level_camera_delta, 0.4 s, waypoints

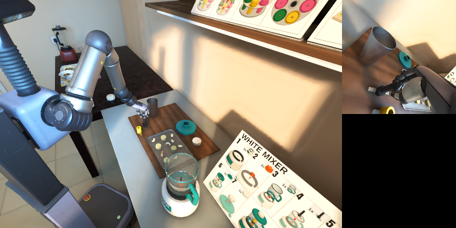R -165 634 777, 0 100 0, 100 0 1, 7, tips 13 27 104, 20 50 105, 5 44 104, -8 34 52. Base. Camera 726, 0 62 78, 100 1 0

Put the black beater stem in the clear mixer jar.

R504449496500504499493t501510497i499492497m500498499r500500497 B500500500
